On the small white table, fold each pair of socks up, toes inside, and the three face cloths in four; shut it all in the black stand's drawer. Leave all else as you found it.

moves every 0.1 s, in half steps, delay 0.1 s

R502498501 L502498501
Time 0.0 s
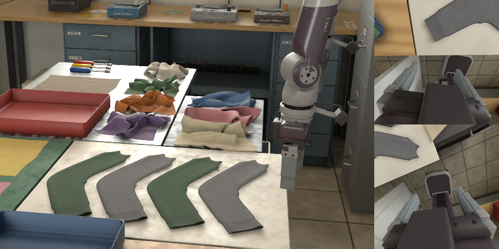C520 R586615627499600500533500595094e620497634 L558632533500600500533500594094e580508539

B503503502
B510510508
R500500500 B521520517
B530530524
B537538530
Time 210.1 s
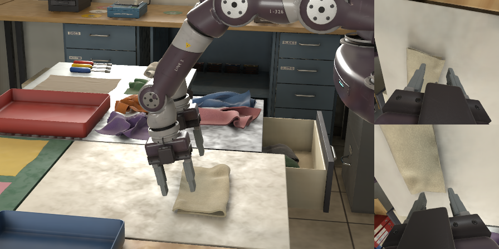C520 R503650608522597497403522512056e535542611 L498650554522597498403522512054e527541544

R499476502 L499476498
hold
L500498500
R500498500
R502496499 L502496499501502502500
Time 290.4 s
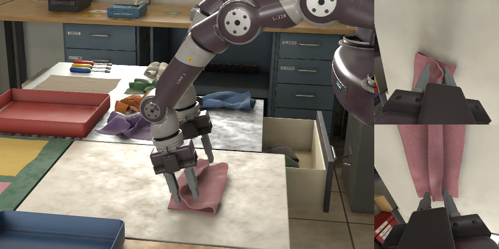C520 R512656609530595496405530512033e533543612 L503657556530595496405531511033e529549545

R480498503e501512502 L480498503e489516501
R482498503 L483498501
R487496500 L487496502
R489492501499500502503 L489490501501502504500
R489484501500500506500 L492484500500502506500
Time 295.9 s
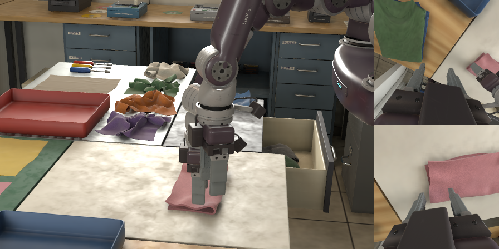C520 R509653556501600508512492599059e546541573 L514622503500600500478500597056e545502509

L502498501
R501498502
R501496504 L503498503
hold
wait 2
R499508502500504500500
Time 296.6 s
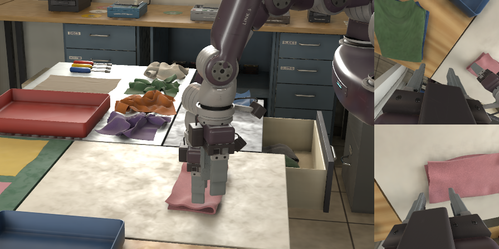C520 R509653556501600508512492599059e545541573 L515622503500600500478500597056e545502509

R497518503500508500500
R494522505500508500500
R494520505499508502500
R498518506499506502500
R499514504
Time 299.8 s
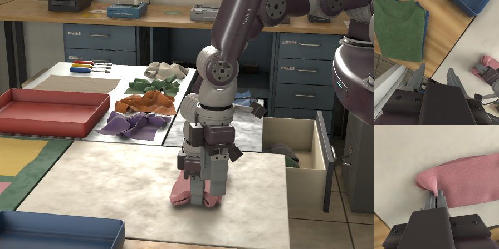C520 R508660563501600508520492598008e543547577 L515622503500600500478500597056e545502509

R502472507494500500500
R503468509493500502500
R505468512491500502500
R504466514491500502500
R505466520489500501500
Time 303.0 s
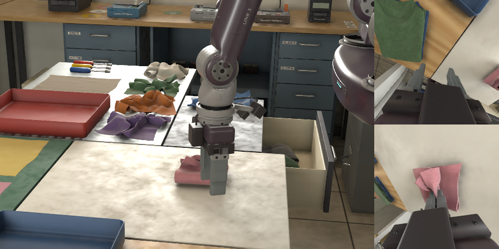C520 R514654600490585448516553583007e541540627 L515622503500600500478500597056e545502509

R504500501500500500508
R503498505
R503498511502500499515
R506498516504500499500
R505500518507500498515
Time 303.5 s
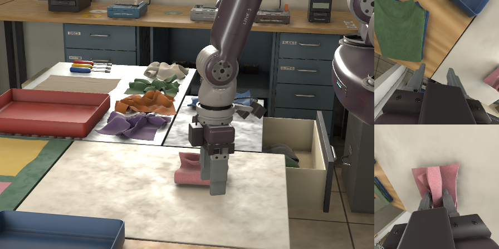C520 R514654602490586449516552584031e541539627 L515622503500600500478500597056e545502509

R505498518509500498500
R505498518511500499506
R505494518511500499500
R506490516511500499506
R506484516513500498500
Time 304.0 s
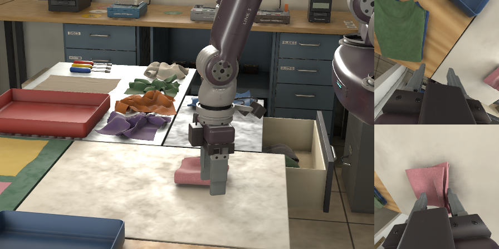C520 R515654607491590457517544588058e541537628 L515622503500600500478500597056e545502509

R505480518516500496506
R506476516516500496500
R506472516518500497506
R506470516518500497500
R504474514515500498500
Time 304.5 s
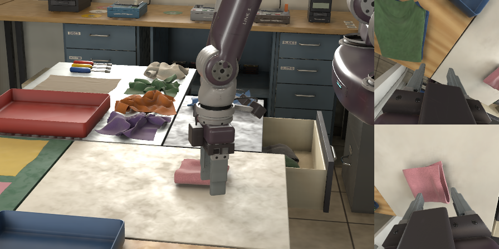C520 R516648611493595470518531593070e542529625 L515622503500600500478500597056e545502509

hold
R502496501502500499500
R502500501
hold
hold
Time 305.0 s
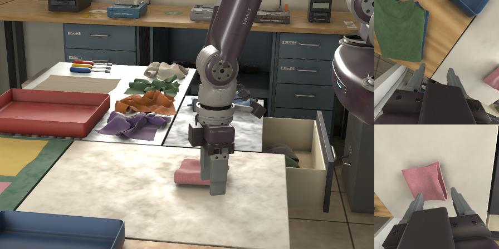C520 R516646612495597475519526595070e542525624 L514622503500600500478500597056e545502509

hold
hold
R504500499
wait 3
R498500491507498498506
R495502482514496496512
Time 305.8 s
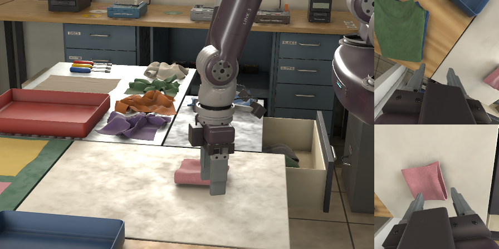C520 R516646612494597475519526595070e542525624 L515622503500600500478500597056e545502509

R495504480516496496500
R495506482515496498506
R497508482513498500500
R498508485511498499506
R499510489
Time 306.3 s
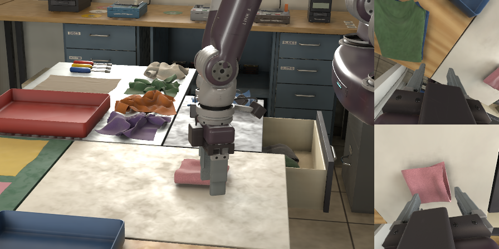C520 R514648607498599487517514598088e539525615 L514622503500600500478500597056e545502509

R498512493504500501500
R499516496502500501500
R501520498
R502524501
R502528501
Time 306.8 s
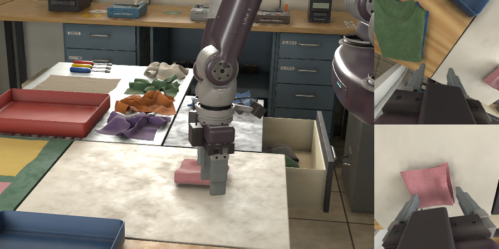C520 R514652605498600490516510598094e537529611 L515622503500600500478500597056e545502509

R502528501
R502524501
R502520501
R502514501
R504510501
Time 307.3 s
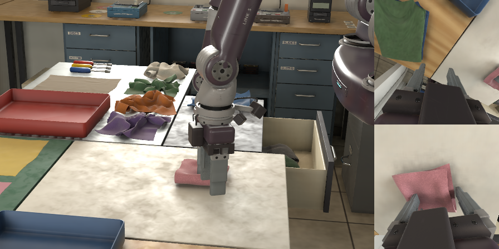C520 R514659605498599490516510598094e536536611 L515622503500600500478500597056e545502509

R504508501
R502508501
hold
hold
hold
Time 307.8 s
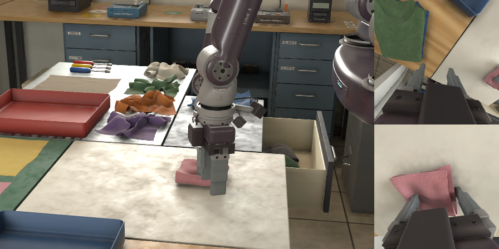C520 R514660605498599489516511598094e536537612 L515622503500600500478500597056e545502509

R504502499502500501497
R503502497500500500500
R503502497498500499497
R504502495498500501500
R504502495498500501497
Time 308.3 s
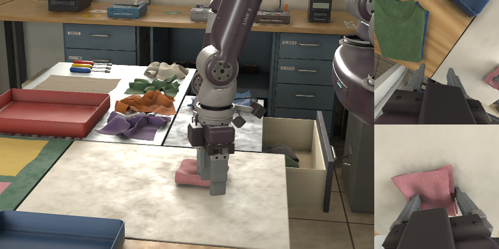C520 R513660604498599488515512598088e536537612 L515622503500600500478500597056e545502509

R504502495496500501500
R504502495496500501497
R504502495496500501500
R504502493496500499497
R502502492494500500500
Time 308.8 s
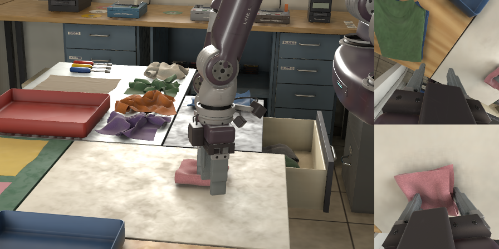C520 R513660604497599485516516597082e537537613 L515622503500600500478500597056e545502509

R502502492494500500497
R502502492
R502502494498498499497
hold
R501500496498500499497
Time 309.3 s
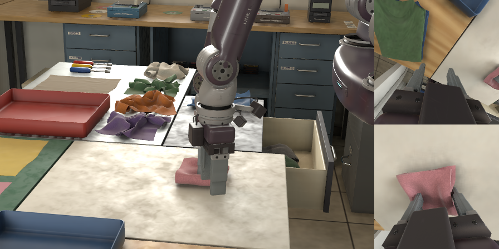C520 R513660602497598482516518597074e537537613 L515622503500600500478500597056e545502509

hold
R501500498498500501497
hold
R502500501500500500497
hold
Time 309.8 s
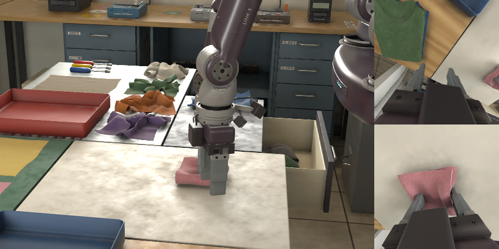C520 R513660602496598481516519597068e538538613 L515622503500600500478500597056e545502509

R502500501500500500497
hold
R501500502500500500497
hold
R504500501500500500497
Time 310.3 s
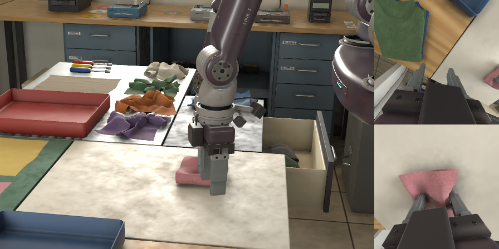C520 R513660602497598481516519597060e537538613 L515622503500600500478500597056e545502509

hold
R503500503502500501497
hold
R504500501500500500497
R502500501500500500500
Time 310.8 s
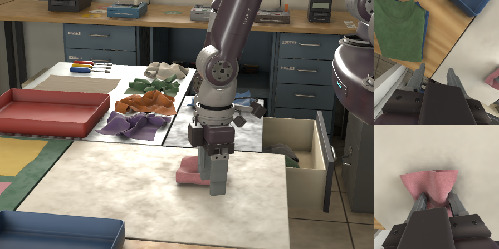C520 R513660602497598481516519597054e537538613 L515622503500600500478500597056e545502509

R503500503500500500497
hold
R504502501502500501497
hold
R504500501502500501497
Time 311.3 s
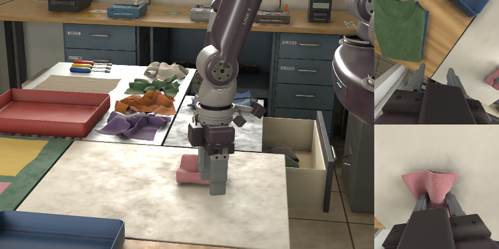C520 R513660602497598481516520597046e538538613 L515622503500600500478500597056e545502509

hold
R503502503500500500496
hold
R504502501500500500496
hold
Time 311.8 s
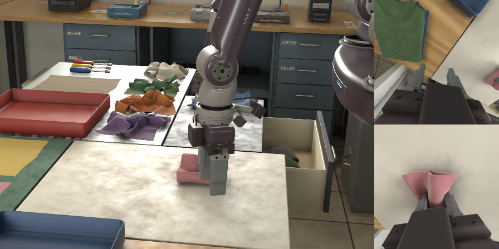C520 R513660602497598481515520597040e538538613 L515622503500600500478500597056e545502509

R503502503502500499496
hold
R504502501500500500496
hold
R503502503502500501496
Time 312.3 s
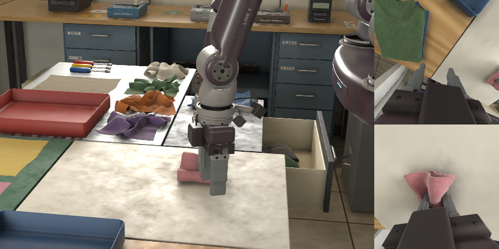C520 R513659602497598481516520597030e537538613 L515622503500600500478500597056e545502509

hold
R504502501502500501496
hold
R503504503500500500496
hold
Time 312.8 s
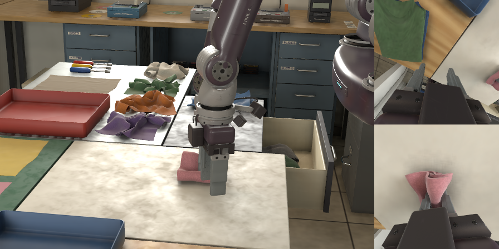C520 R513659602496598481515519597025e538537613 L515622503500600500478500597056e545502509

R503504503501500498496
hold
R503504503502500501500
hold
R503504503502500501496
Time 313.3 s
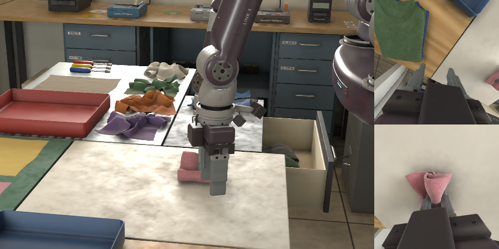C520 R513659602497598480515520597023e537537613 L515622503500600500478500597056e545502509

hold
hold
hold
R503500503502500501496
R503494503
R503490503
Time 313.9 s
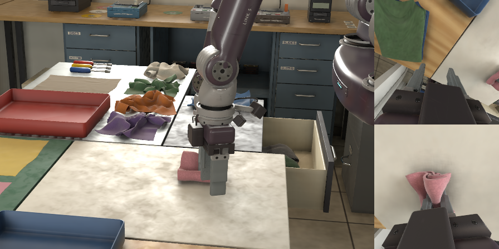C520 R513659602497598481515520597021e538537613 L515622503500600500478500597056e545502509

R503484503500500500496
R505480504
R508476509502500501496
R513472514
R517468522502500499500
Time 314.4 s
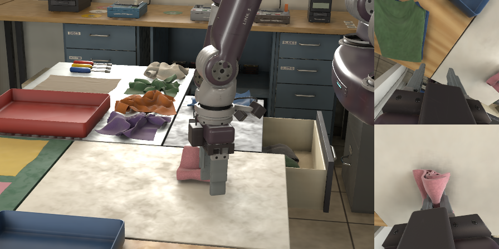C520 R514655603496598481515519597019e538533613 L514622503500600500478500597056e545502509

R521466527502498499500 L502498501
R524464532502498499500
R527460535502498499500
R527460537502498499500
R520474525
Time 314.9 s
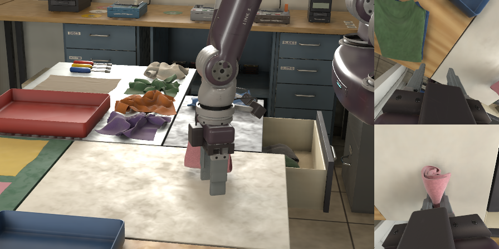C520 R518646610497599483514517597019e542523618 L514622503500600500478500597056e545502509

hold
R504498501502500499500
hold
hold
hold
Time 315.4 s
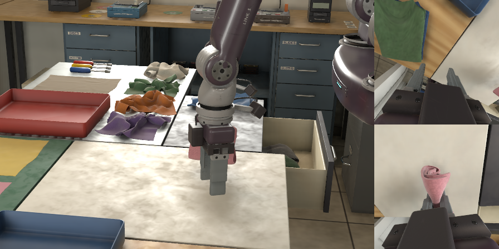C520 R521643613498599485514515598018e543520620 L514622503500600500478500597056e545502509

hold
R523492528502498501500
R544486557504498499500
R553484568506500500500
R558488565506498500500
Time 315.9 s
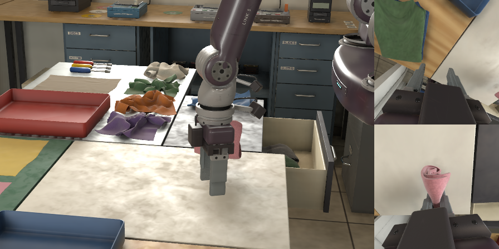C520 R526641620498599486514514598018e545518624 L514622503500600500478500597056e545502509

R557490563506498500500
R559492561507498498500
R560494559
R559496555505500497500
R559496553504500499500
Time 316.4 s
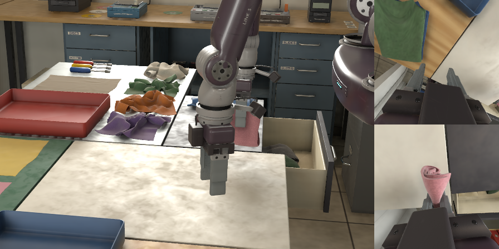C520 R540639636498600490512510599018e554514635 L514622503500600500478500597056e545502509

R560498551504500499500
R559498549
R559500547
R562502545502498499500
R568506545
